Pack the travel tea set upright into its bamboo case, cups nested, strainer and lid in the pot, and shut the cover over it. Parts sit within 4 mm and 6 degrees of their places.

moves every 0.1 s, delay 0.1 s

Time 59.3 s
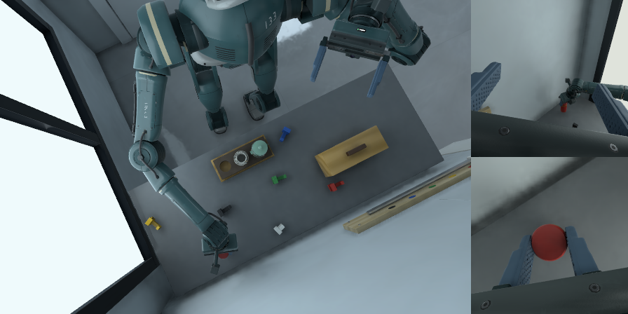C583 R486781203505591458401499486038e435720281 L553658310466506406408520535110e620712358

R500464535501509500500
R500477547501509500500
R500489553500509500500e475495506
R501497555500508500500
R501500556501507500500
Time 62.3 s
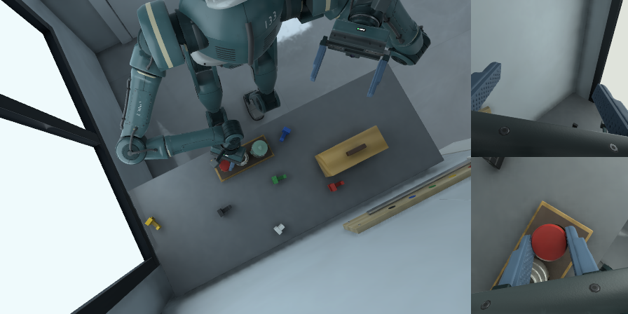C583 R486787279485590460406499534038e422728287 L553657310466506406408520535110e620712358

hold
R499503500501500500514
hold
hold
hold
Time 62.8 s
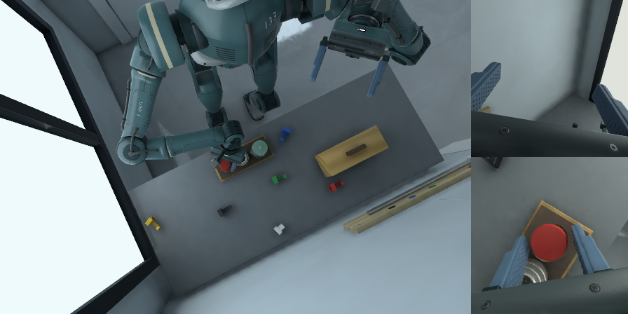C583 R486788279484590461406498534052e422728287 L553658310466506406408520535110e620712358

hold
hold
R500493500 L503506499502501499500
R500485500 L507515498504502498492
R498472497500498500500 L513527496506504496500
R494463492500496500500 L518538494509506494488
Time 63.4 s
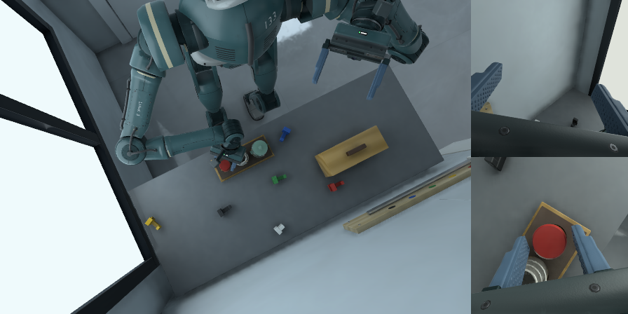C583 R486784279484591461406498534052e422727287 L555662309464511407410520537103e621715360

R485465482500494500500 L522546493511507492500
R476473472500494500500e467473506 L523549493512507492493e499531532
R469484465500494500500e462475512 L524550493512507492500e496527528
R467493462500494500500 L524550492513507492494e496521525
R466499461500494500500 L525550493513507492500e497515523
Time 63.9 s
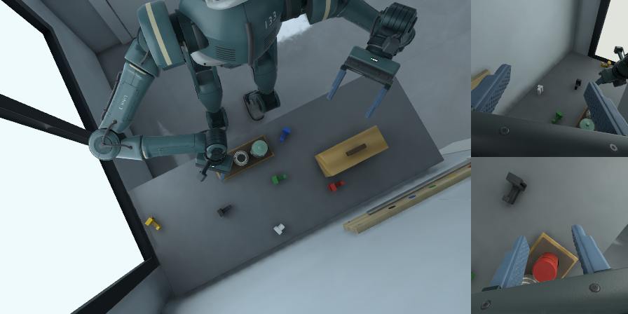C583 R475770266489591460403498524052e409715289 L567686306456534417418523553084e621731376

R466500461500495500500 L525550493512507491493e498510521
R465500461500494500500 L525550494512507491500e498508517
R466499461499493499500 L525549494512507492493
R465500461499494499500 L525549494513507492500
R466501462500494500500 L525549494513507492494
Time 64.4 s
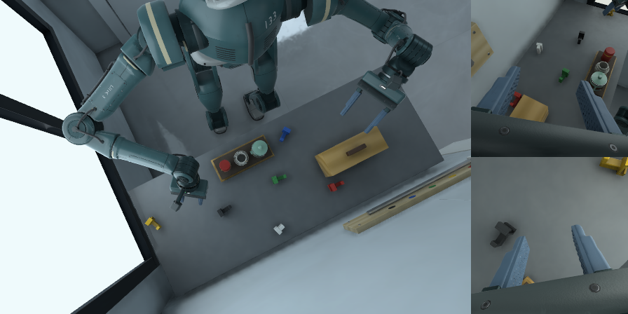C583 R457770246494591458401499513052e394709298 L580712302452557433429520568068e619737387

R468503464500494501500 L526549494512507491500
R472504467500494500500 L526549494512507491493
R479506477500495500500 L526549494513507492500e499500493
R488507487499495500500 L526548494513507492494e498501489
L526548494512507492500
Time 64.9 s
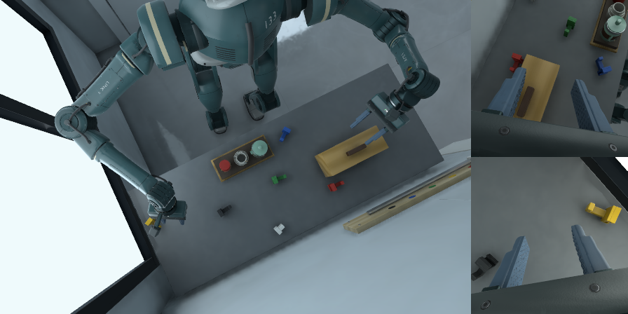C583 R443772230498591459400499503052e390707301 L594738299454577455442512580051e619736388

R499502500 L526547495512507491494
L525545495511507492500
R500501500 L523541495510506493500
L518531496508504494500
L511519498505503496500
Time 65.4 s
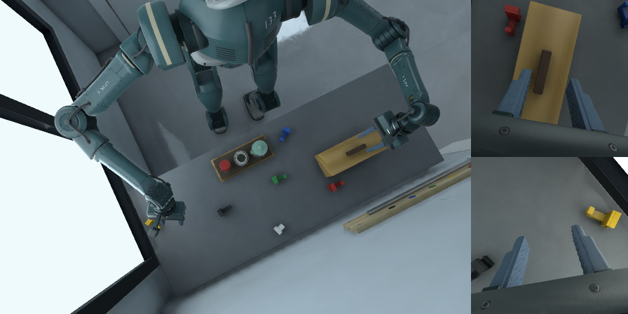C583 R443773229499591458400499501052e389708302 L606761296461589478453502588043e618736380

L505508499
L502502500501500499497
hold
hold
hold
hold
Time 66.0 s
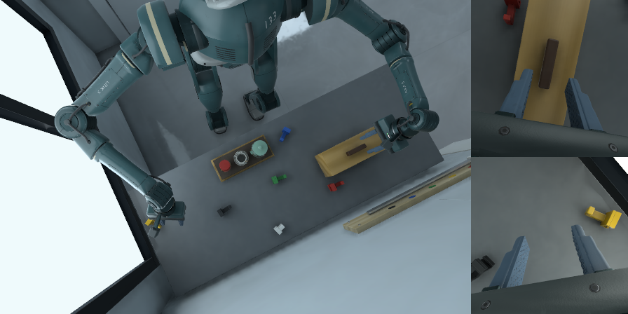C583 R443773229499591458400499501052e389708302 L608764296463591482455500589040e618736378

L497506498499500500497
L493512495498500500495
L490519494
L489522494
L490521495
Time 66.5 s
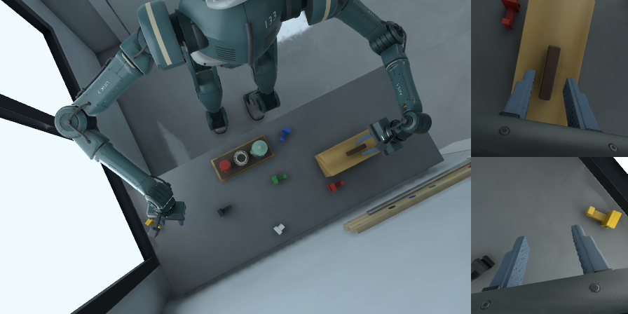C583 R443773229499591458400499501052e389708302 L606770294463591480455501589035e617738378

L493516496499499500500
L496509498
hold
L500500500
L500500500500500500465
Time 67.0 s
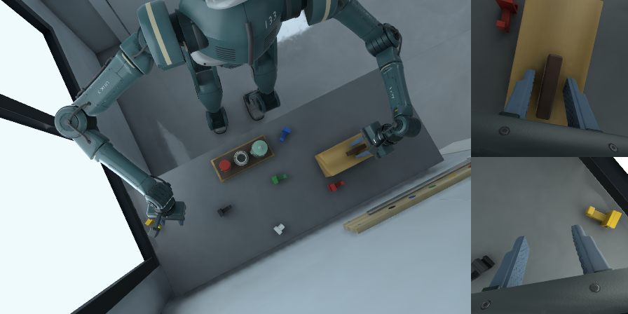C583 R443773229499591458400499501052e389708302 L603776292463591479454502589035e615741378

Le498503499
hold
hold
hold
hold
